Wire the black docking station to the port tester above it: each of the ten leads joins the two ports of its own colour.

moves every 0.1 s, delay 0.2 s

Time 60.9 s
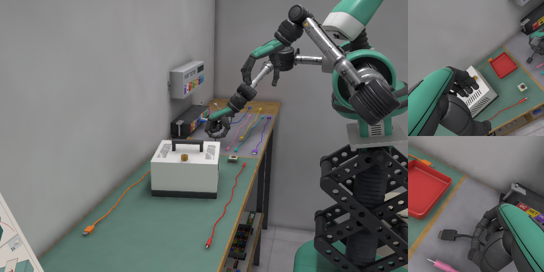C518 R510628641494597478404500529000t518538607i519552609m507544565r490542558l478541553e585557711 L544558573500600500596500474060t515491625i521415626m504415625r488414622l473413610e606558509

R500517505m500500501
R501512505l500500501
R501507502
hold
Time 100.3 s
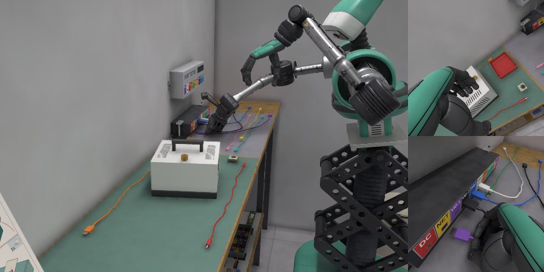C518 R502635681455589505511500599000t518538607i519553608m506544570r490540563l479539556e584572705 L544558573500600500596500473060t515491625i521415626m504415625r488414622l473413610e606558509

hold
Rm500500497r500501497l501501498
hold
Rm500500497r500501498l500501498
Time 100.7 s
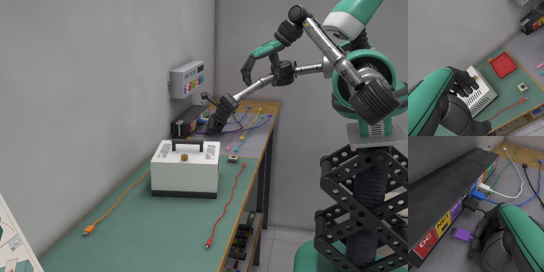C518 R502635681455589505511500599000t518538607i519552608m506544566r490541559l479540553e584572705 L544558573500600500596500473060t515491625i521415626m504415625r488414622l473413610e606558509

R500497500
R500494500
R500491500m500501499r500501499l500501499
R500490501
R500490500
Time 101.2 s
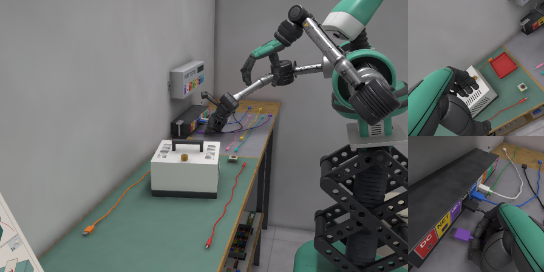C518 R502634681455589505511500599000t518538607i519552608m507544564r490541557l478541552e584571705 L544558573500600500596500474060t515491625i521415626m504415625r488414622l473413610e606558509

R500492500r499501499
R500495500
hold
R500499500
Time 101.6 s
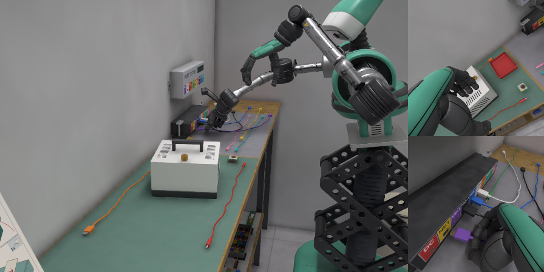C518 R502630681455589505511500599000t518538607i519552608m507545563r490542556l478542551e584569706 L544558573500600500596500474060t515491625i521415626m504415625r488414622l473413610e606558509

hold
Rt501509496i502492495
R502496500t501510495i502490494
R504493499t501511494
R506491500500504500500
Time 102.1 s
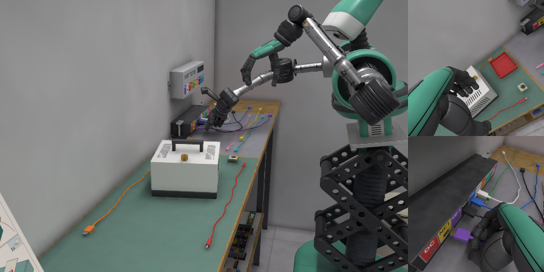C518 R502630681455589505511500599000t518538607i521553609m507545563r490543556l478542551e584569706 L544558573500600500596500473060t515491625i521415626m504415625r488414622l473413610e606558509

R507492501499508500500i501490493
R505495504499512500500
R503499505499513500500
R500503505500509500500
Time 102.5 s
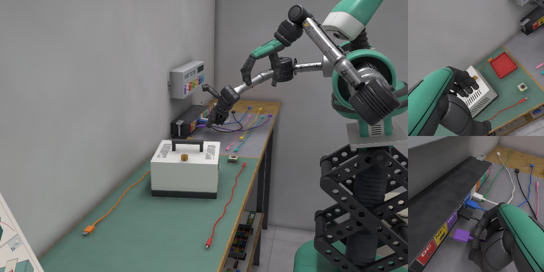C518 R504627682455589507518501598000t516538607i519552609m507545563r490543556l478542551e584568706 L544558573500600500596500473060t515491625i521415626m504415625r488414622l473413610e606558509

R499504505500504500500
R499503504
hold
hold
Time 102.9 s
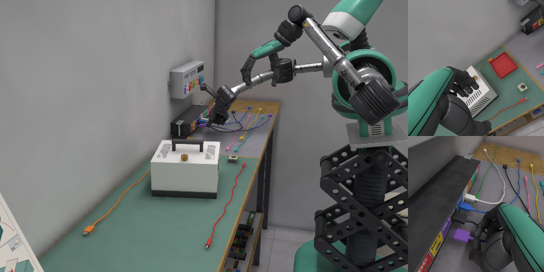C518 R504628684456589512529501596000t516538607i519552609m507545563r490543556l478542551e584569704 L544558573500600500596500474060t515491625i521415626m504415625r488414622l473413610e606558509

hold
R499500500500501502500
R498500500500501504500
R497500500500501504500
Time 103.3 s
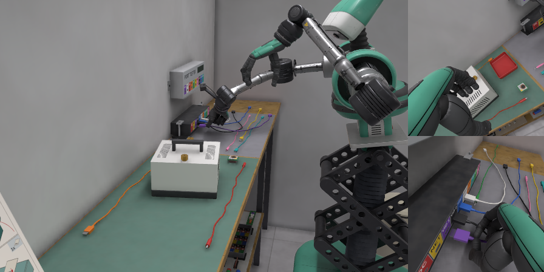C518 R504628684456589512529502596000t516538607i519552609m507545563r490543556l478542551e584569704 L544558573500600500596500473060t515491625i521415626m504415625r488414622l473413610e606558509

R496500501
R496500501
R496499501
hold
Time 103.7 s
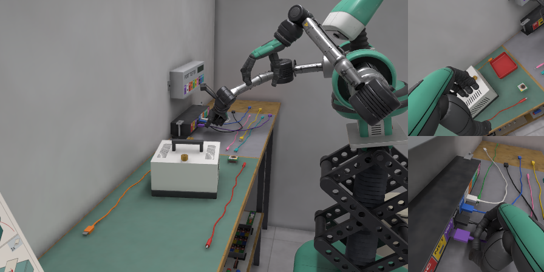C518 R503628685453587513530502595000t516538607i519552609m507545563r490543556l478542551e583570703 L544558573500600500596500474060t515491625i521415626m504415625r488414622l473413610e606558509

hold
hold
R497500501500501500500t503513492i503488491
R494499501501503500500t504520487i504481486m500500501r500500501
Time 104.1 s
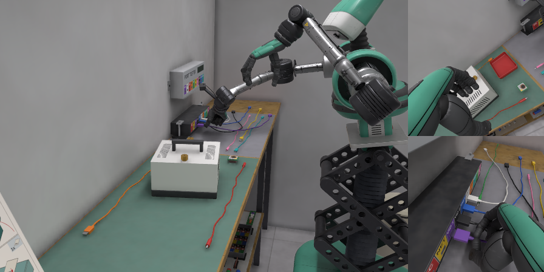C518 R502628685453587513530502595000t516538607i519552609m507545563r490543556l478542551e583569703 L544558573500600500596500473060t515491625i521415626m504415625r488414622l473413610e606558509

R492499501501504500500t505524482i505478481
R491499502501504500500i506478481m500501500r500501500
R490499503501504500500t506524482i506477480m500500499
R489499505502504500500
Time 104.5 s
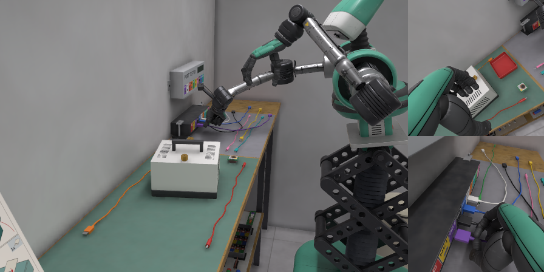C518 R501628685454587516534501594000t515538607i519553609m507545564r490543557l478542551e583570698 L544558573500600500596500474060t515491625i521415626m504415625r488414622l473413610e606558509

R489500505r500500499
R490500504501502500500
hold
hold
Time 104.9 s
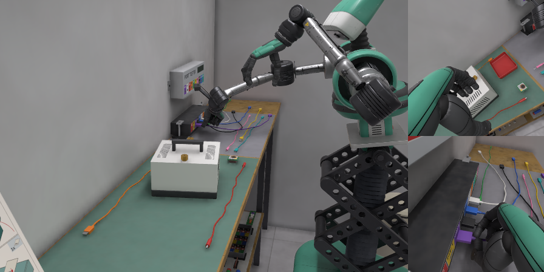C518 R499628685455587519538499592000t513540605i518554610m507545563r490543556l478542551e582570693 L544558573500600500596500473060t515491625i521415626m504415625r488414622l473413610e606558509

hold
R497500502t508522485i506476480
R500500500t506515491i504484486m500500502r500499502l500499501
R501500499t505500498i501500494m500499507r500499504l501499503
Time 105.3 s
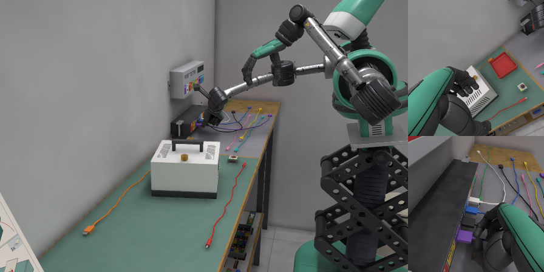C518 R499628685455587520539499592000t513540605i519554610m507545563r490543556l478542551e582570693 L544558573500600500596500473060t515491625i521415626m504415625r488414622l473413610e606558509

Rt504489501i499512497r500498508l501498507
Rt503488501i498514498m500499509r500499505l500498505
R500498500t501487503i498513501l500499502
R501496500t500493501i499505501r500500502l500500502
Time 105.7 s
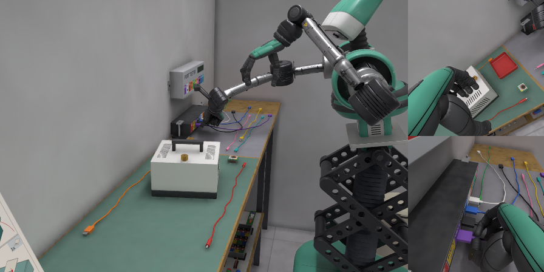C518 R499628685455587520539499592005t517532606i518562607m507543570r490541563l479540557e582570694 L543558573500600500596500474060t515491625i521415626m504415625r488414622l473413610e606558509

R502493500t500498500
R504489499499500499500i500499500r500500502
R506487499499500498500r500500502l500500501
R507488499499500497500
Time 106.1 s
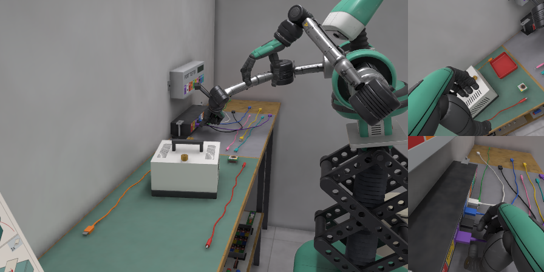C518 R500625685455587519539500592014t517527606i517567608m507543574r490541565l478540558e582569695 L543558573500600500596500473060t515491625i521415626m504415625r488414622l473413610e606558509

R505492499499500497500r500499501
R503496500l501499501
hold
hold
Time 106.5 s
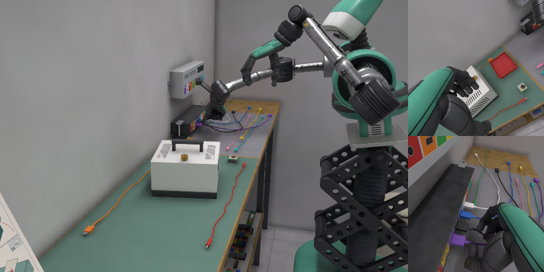C518 R502622685458589518539499592013t517527606i517567608m507543574r490540566l478539559e582567697 L544558573500600500596500474060t515491625i521415626m504415625r488414622l473413610e606558509

hold
R504496498t500501500i500499500
R510492497499498500500t500506498i501494498m500500499r500500498l500501498
R517489495499494500500t500502500i500498500m500500501r500501500l500501500
R523489493500489500500t500507498i501494498m500500499r500501498l500501499e506487530
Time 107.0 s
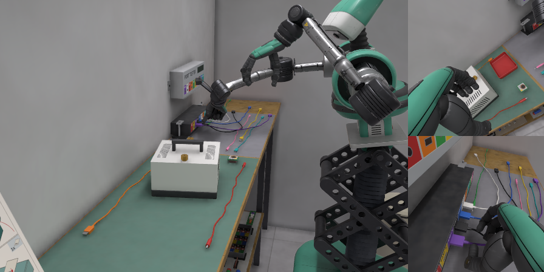C518 R503621684458589518538500592013t517527606i517567608m507543574r490540566l479539560e582566700 L544558573500600500596500474060t515491625i521415626m504415625r488414622l473413610e606558509

R523492492500485500500t500499501i500501501m500500501r500500501l500500501e507486530
R520496493500483500500t500501499i500497499m499500500
R516499494500482499500t500497501i499502501
R515500494500482499500
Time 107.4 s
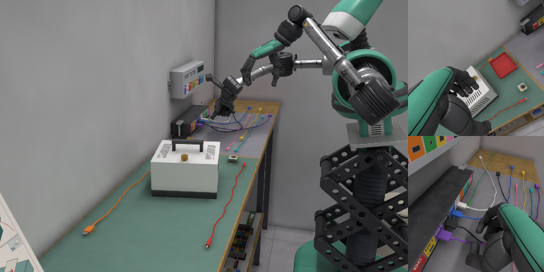C518 R512617681455589510522500598006t517532605i518563607m507543574r490540565l479540559e585561712 L544558573500600500596500473060t515491625i521415626m504415625r488414622l473413610e606558509

R514500493500482499500
R514500493500482500500
R514500494500482500500
R514501494500482500500
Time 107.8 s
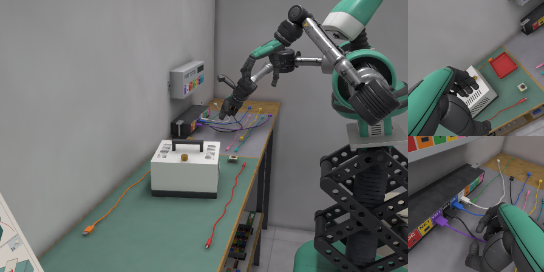C518 R518617677455589498496500600009t517530606i518564608m506543574r490540566l478539559e589559721 L544558573500600500596500473060t515491625i521415626m504415625r488414622l473413610e606558509

R514501494500481499500
R514500494500481500500
R514501494500482500500
R515502493500482500500
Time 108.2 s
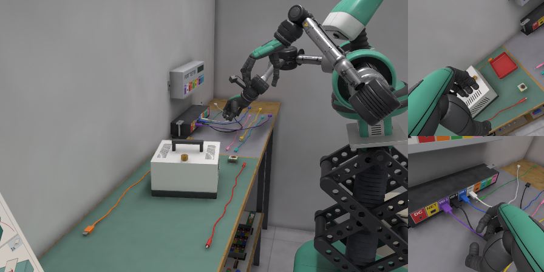C518 R524617674457589486469500595009t517530606i518564608m506543574r490540566l478539559e594557729 L544558573500600500596500473060t515491625i521415626m504415625r488414622l473413610e606558509

R514502493500482500500
R514502493500482500500
R514502494499482499500
R514502494499481499500
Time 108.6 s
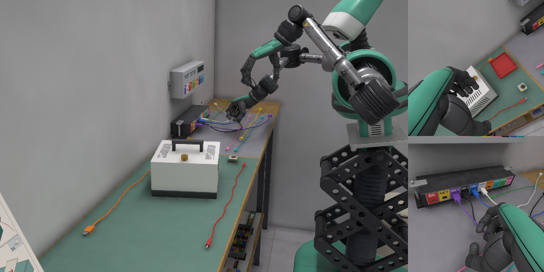C518 R530618671461589476445499584009t517530606i518564608m506543574r490540566l478539559e600556736 L544558573500600500596500473060t515491625i521415626m504415625r488414622l473413610e606558509

R514503493500481500500
R514503493500482500500
R514503493500482500500
R514503493499482500500
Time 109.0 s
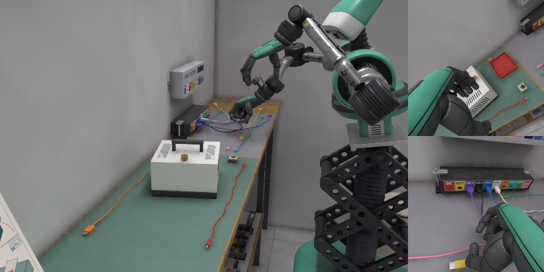C518 R536619668470589466425500566009t517530606i518564608m506543574r490540566l478539559e606556742 L544558573500600500596500473060t515491625i521415626m504415625r488414622l473413610e606558509

R514504493499482500500
R513505494500482500500
R511510494500482500500
R507514495500484500500
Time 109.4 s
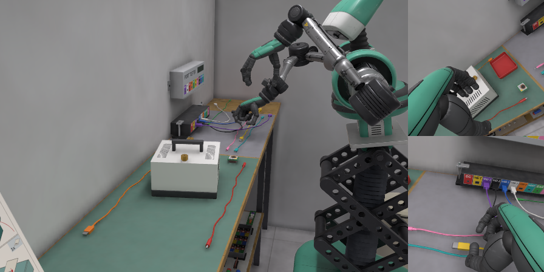C518 R542621664480589459410500545009t517530606i518564608m506543574r490540566l478539559e613556747 L544558573500600500596500473060t515491625i521415626m504415625r488414622l473413610e606558509

R502516498499490500500
R499514500
R499508500500499500500
R499503500
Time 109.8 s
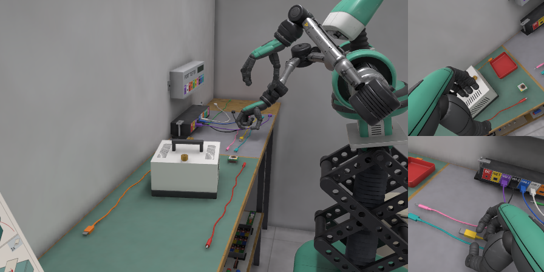C518 R545626663488589456404500527009t517530606i518564608m506543574r490540566l478539559e615559748 L544558573500600500596500474060t515491625i521415626m504415625r488414622l473413610e606558509

hold
hold
R497502500
R493505500
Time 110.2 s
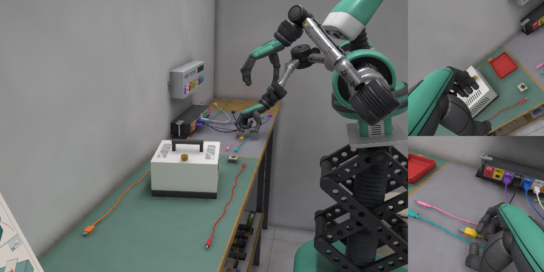C518 R544628663488589456404500526009t517530606i518564608m506543574r490540566l478539559e614559748 L544558573500600500596500473060t515491625i521415626m504415625r488414622l473413610e606558509

R489509500500501500500
R487511500
R490511499
R495511500
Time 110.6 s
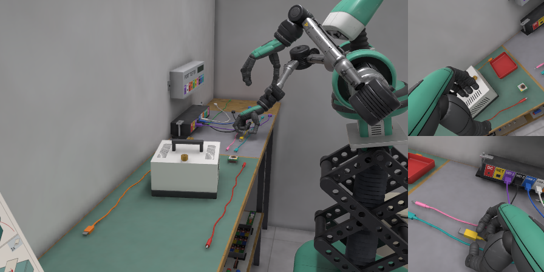C518 R541631663488589456404500527009t517530606i518564608m506543574r490540566l478539559e612561746 L544558573500600500596500474060t515491625i521415626m504415625r488414622l473413610e606558509

R499509500
R501507500
hold
R500503500
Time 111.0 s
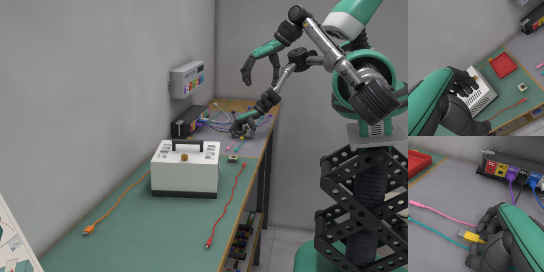C518 R539635663488589456404500527009t517530605i518564608m506543574r490540566l478539559e611563745 L544558573500600500596500473060t515491625i521415626m504415625r488414622l473413610e606558509

Rt500499502
hold
Rt500501502i501497500
R500502500t500504501i501495500
R500501500
Rt500502501i500495500
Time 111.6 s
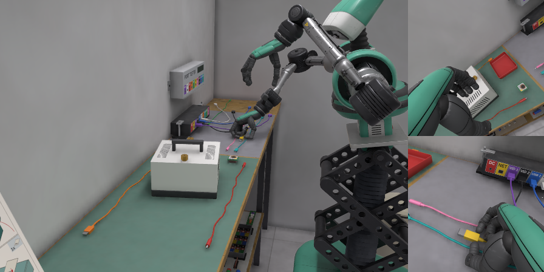C518 R539635663488589456404500527006t518531605i518562608m506543574r490540566l478539559e611563745 L544558573500600500596500473060t515491625i521415626m504415625r488414622l473413610e606558509

Rt499498501i500495500
Rt499500500i500498499
Rt500503499i501496498m501501499r500500498l501500499
Rt500507498i501494497m501500497r500500497l501500497
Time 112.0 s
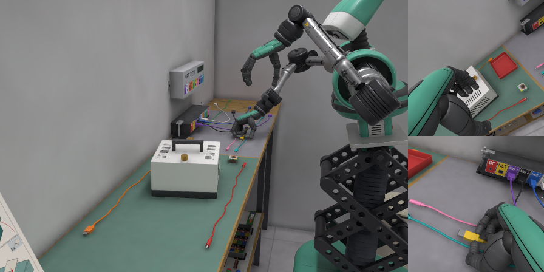C518 R539635662488589456404500527004t518532606i518558608m506543574r490540566l478539559e611563745 L544558573500600500596500474060t515491625i521415626m504415625r488414622l473413610e606558509

Ri501494497
Rt500506498m500500497r500500497
R499501501i501493497m500500497r500500497l500500498
R499498501m500500497l500500498
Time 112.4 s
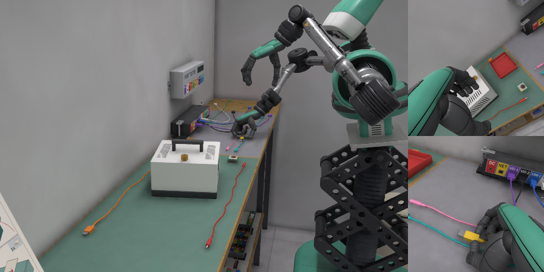C518 R539635662488589456404500527002t518533606i518558608m507543571r490540563l479539557e611563745 L544558573500600500596500474060t515491625i521415626m504415625r488414622l473413610e606558509

R499495501t500506498m500500497r500500497l500501498
R500491500m500500497r500500497l501501498
R501489500
R501489499m500500497r500501497l500501498
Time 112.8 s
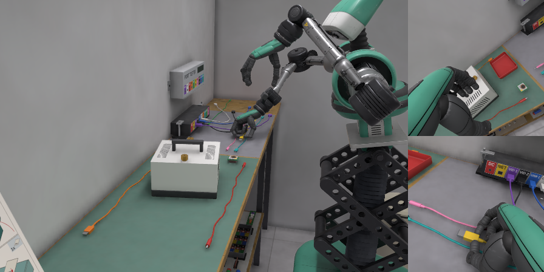C518 R539633663488589456404500527002t518533606i518558609m507543567r490540560l479540554e611562746 L543558573500600500596500474060t515491625i521415626m504415625r488414622l473413610e606558509

R500491499
hold
Rm500501499r500501499l500501498
R500500501
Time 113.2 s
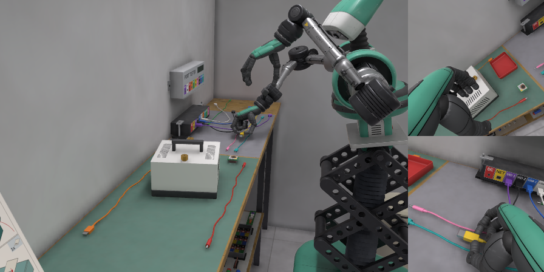C518 R539630662487589456404500527002t518534606i518558609m507543564r490541557l479541552e611560746 L544558573500600500596500473060t515491625i521415626m504415625r488414622l473413610e606558509

hold
Rm500501499r499502499
hold
R500498500
R500494500
R500489500
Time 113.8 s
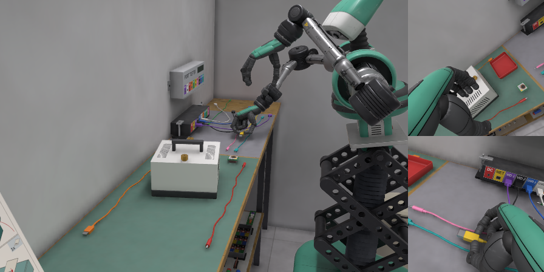C518 R539630663488589456404500527003t518534606i518558609m507545563r490543556l478542550e612560746 L544558573500600500596500474060t515491625i521415626m504415625r488414622l473413610e606558509

R500483500
R500482500
R501485499
R500491499
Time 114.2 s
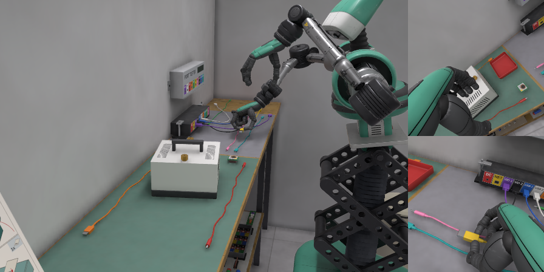C518 R539624663487589457404500527003t518534606i518558609m507545563r490543556l478542550e612557747 L544558573500600500596500473060t515491625i521415626m504415625r488414622l473413610e606558509

R500496500
hold
hold
hold
